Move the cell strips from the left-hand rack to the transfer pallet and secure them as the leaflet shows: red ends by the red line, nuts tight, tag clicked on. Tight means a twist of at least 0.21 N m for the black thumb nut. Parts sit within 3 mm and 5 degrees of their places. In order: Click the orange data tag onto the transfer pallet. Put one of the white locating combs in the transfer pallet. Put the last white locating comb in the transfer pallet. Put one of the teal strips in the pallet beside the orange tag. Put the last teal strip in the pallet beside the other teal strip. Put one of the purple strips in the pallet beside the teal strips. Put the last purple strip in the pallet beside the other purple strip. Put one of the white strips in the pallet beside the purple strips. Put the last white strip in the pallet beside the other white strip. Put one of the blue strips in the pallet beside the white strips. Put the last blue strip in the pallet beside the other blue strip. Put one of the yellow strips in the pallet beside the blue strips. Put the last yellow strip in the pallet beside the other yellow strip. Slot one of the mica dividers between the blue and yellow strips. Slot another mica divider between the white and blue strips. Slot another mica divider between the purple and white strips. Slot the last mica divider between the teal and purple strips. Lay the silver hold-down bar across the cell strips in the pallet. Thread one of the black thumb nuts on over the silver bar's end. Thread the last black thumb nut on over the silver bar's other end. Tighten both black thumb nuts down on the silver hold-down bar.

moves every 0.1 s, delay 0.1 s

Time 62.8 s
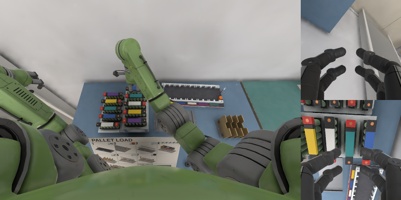C562 R479642347500600500495500600032t518476646i518524647m482524646r482476646e521607289 L371608329468587538423500436017t518516646i518483647m482483646r482516646e428612270 E500562

R500527498
R501515499
hold
Re505481494
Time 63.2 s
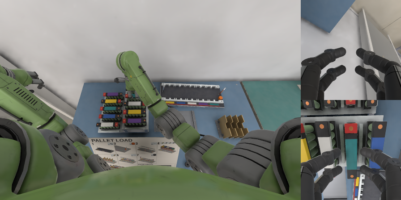C562 R478654346501600499500501600032t518476646i518524647m482524646r482476646e520616287 L371608329468587538423500436017t518516646i518483647m482483646r482516646e428612270 E500562

R502499498
R502500498
R502506499
R502513499t500502500i500497500m500498500r500502500
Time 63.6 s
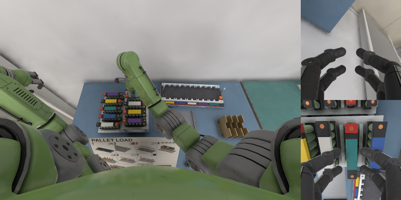C562 R478654346500600500500500600032t518476646i518524647m482524646r482476646e521617287 L371608329468587538423500436017t518516646i518483647m482483646r482516646e428612270 E500562

R502515499t500504500i500495500m500496500r500504500
R501514499501500501500t500504500i500495500m500496500r500504500
R501508499t500504500i500495500m500496500r500504500
Rt500504500i500499500m500496500r500504500
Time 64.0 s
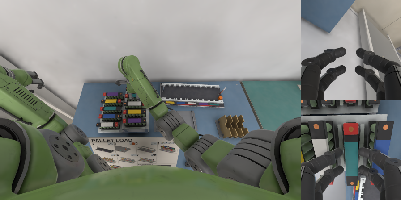C562 R478660346500600500500500600025t518479646i518521647m482521646r482479646e521621286 L371608329468587538423500436017t518516646i518483647m482483646r482516646e428612270 E500562

Rt500504500i500501500m500496500r500504500
Rt500499500m500501500r500504500
Rr500502500
Rt500507497i500488496m500488496r500509496
Rt500515494i500478491m500478491r500520491
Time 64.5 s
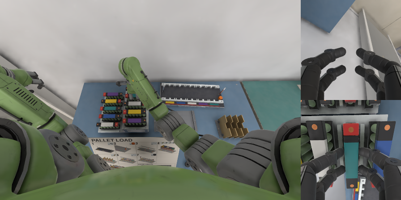C562 R478661346500600500500500600023t518482647i518521647m482520647r482482647e522621286 L371608329468587538423500436017t518516646i518483647m482483646r482516646e428612270 E500562

Rt500520492i500471487m500471487r500527487
hold
Ri500474488
R501499498500500500500t500518492
hold
R504492499500499500500
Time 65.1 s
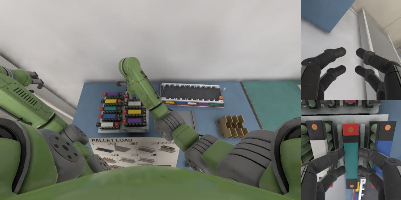C562 R478661346500600500499500600018t518484646i518518646m482518646r482484646e522621286 L371608329468587538423500436017t518516646i518483647m482483646r482516646e428612270 E500562

R510481501500497500500
R525478503500493500500
R543484506500488500500
R556492508500484500500
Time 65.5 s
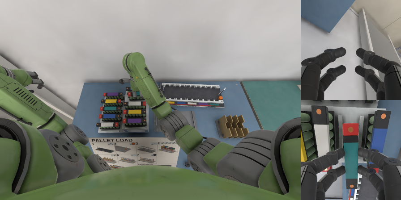C562 R486655347499600500492500600018t518484646i518518646m482518646r482484646e524619286 L371608329468587538423500436017t518516646i518483647m482483646r482516646e428612270 E500562

R561495509500483500500
R562497510500482499500
R561498510500482499500
R561499510500482499500
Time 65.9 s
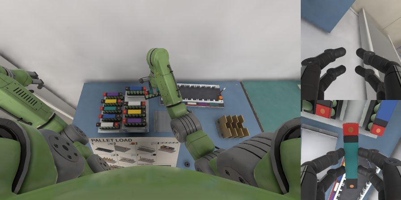C562 R508653351499600500470499595018t518484646i518518646m482518646r482484646e535617283 L371608329468587538423500436017t518516646i518483647m482483646r482516646e427612270 E500562

R562500509500482499500
R562501509500482499500
R562502509500482499500
R563504510500482499500
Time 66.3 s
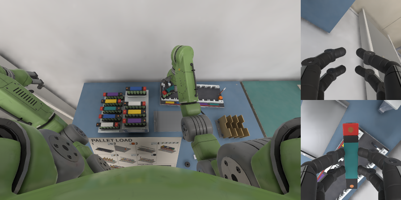C562 R538654356499600500442499582018t518484646i518518646m482518646r482484646e545616282 L371608329468587538423500436017t518516646i518483647m482483646r482516646e428612270 E500562

R562506510500482499500
R560507509500482499500
R560509509500482499500
R560510509501483499500
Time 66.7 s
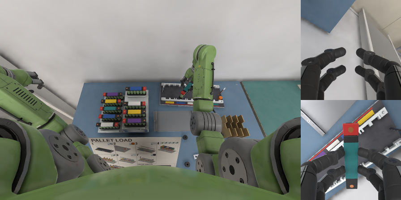C562 R564657360499600499422500563018t518484646i518518646m482518646r482484646e553614285 L371608329468587538423500436017t518516646i518483647m482483646r482516646e427612270 E500562

R560511509501483499500
R559512509501482499500
R559513509501483500500
R559515509501483500500
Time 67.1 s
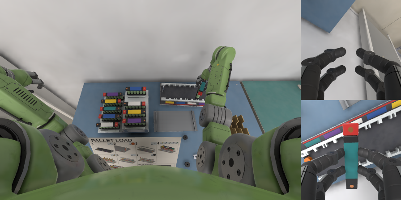C562 R590663364499600499408500540018t518484646i518518646m482518646r482484646e564613291 L371608329468587538423500436017t518516646i518483647m482483646r482516646e427612270 E500562

R559515509501483499500
R556515509501484499500
R552513508502485499500
R541512506502488499500
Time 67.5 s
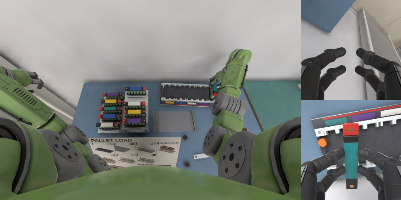C562 R615671368499600498401499517018t518484646i518518646m482518646r482484646e577608300 L371608329468587538423500436017t518516646i518483647m482483646r482516646e427612270 E500562

R526512504501492499500
R513509502501496499500
R503503500
R499499499
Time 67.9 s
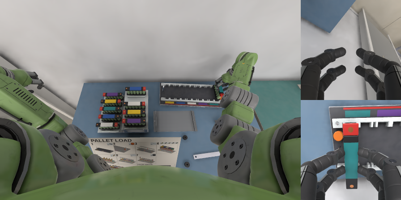C562 R625677369499600499400499506018t518484646i518518646m482518646r482484646e585603304 L371608329468587538423500436017t518516646i518483647m482483646r482516646e427612269 E500562

R499497499501500499500
hold
R499498499
R499500500
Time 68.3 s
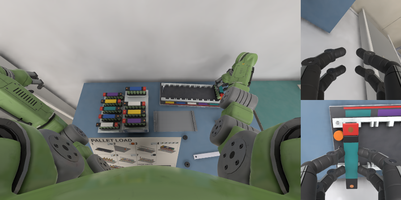C562 R625676369500600500400500506018t518484646i518518646m482518646r482484646e585603304 L371608329468587538423500436017t518516646i518483647m482483646r482516646e427612270 E500562

R499502500500500499500
R499503500
R498503500501499499500
R498503499
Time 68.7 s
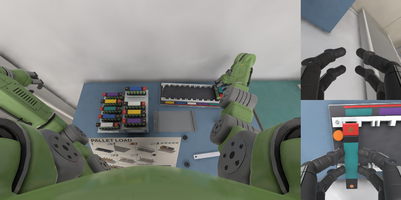C562 R625678370501600500400501506018t518484646i518518646m482518646r482484646e584604304 L371608329468587538423500436017t518516646i518483647m482483646r482516646e427612270 E500562

R499504498500500500500
R500504499
R500504500
R499506499
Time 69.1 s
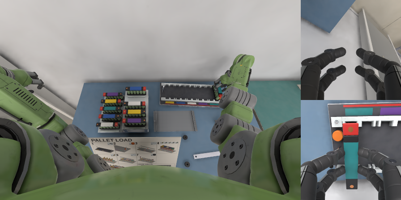C562 R625680370501600500400501505018t519484646i518518646m482518646r482484646e585604305 L371608329468587539423500436017t518516646i518483647m482483646r482516646e427612270 E500562

R499507500
hold
hold
hold
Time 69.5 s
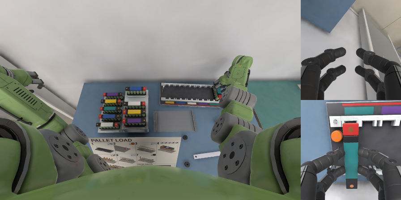C562 R625682370501600500400501505018t519484646i518518646m482518646r482484646e584604305 L371608329468587538423500436017t518516646i518483647m482483646r482516646e427612270 E500562

hold
R499497498
hold
hold
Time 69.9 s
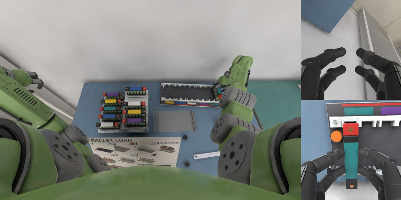C562 R625682370501600500400501505018t519484646i518518646m482518646r482484646e584604305 L371608329468587538423500436017t518516646i518483647m482483646r482516646e427612270 E500562

hold
R500499499t500512495i500484494m500483494r500516494
Rt500502499i500497499m500497499r500503499
R499498498t500499500i500501500m500501500r500499500
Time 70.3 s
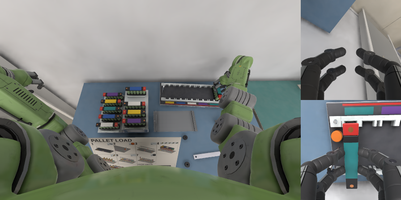C562 R625682370501600500400501505018t519484646i518518646m482518646r482483646e584604305 L371608329468587538423500436017t518516646i518483647m482483646r482516646e427612270 E500562

Rt500499500i500501500m500501500r500499500
Rt500499500i500501500r500499500
hold
Rr500500499
Rm500500499
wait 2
R499494499
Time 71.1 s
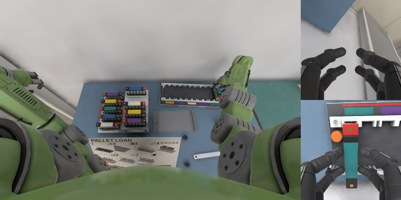C562 R625682370501600500400501505023t519481646i518521646m482520646r482481646e584605305 L371608329468587538423500436017t518516646i518483647m482483646r482516646e427612270 E500562

R497481498500499500500
R488469497500497500500t500496500i500503500m500503501r500496501
R470466493500493500500m500504501
R453470489500489500500t500496500i500503500r500496501
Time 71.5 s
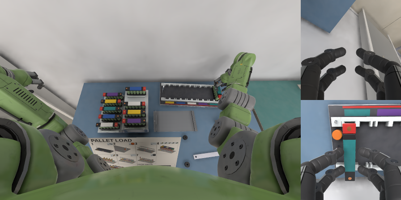C562 R624676370501600500400501504023t519481646i518521646m482520646r482481646e582605303 L371608329468587538423500436017t518516646i518483647m482483646r482516646e427612270 E500562

R443479487499486500500
R438485486499485501500r500498500
R437489486499485501500t500499500m500501500
R438490486499484501500
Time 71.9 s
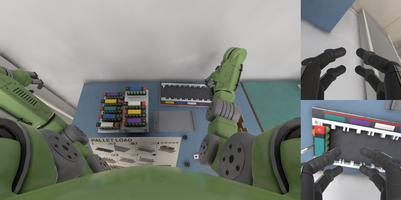C562 R600665365502600501401502484031t519476646i518524646m482524646r482476647e569611294 L371608329468587538423500436017t518516646i518483647m482483646r482516646e427612270 E500562

R438490486499484501500
R438490486499485501500
R438491486499485501500
R437491486499484501500e479495487 Le500501501
